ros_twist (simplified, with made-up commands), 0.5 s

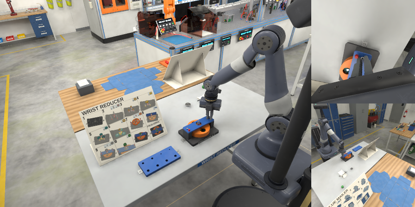R 389 115 84, -1 -1 -100, -82 -57 1, 9. Base. Camera -297 797 834, 74 -37 -56, -49 -87 -8

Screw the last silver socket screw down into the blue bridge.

twist: {linear: {x: -0.005, y: -0.008, z: 0.000}, angular: {x: -0.01, y: 0.01, z: 1.56}}
gripper: {position: 0.024}
cmd_vel: {linear: {x: 0.000, y: 0.000}, angular: {z: 0.000}}
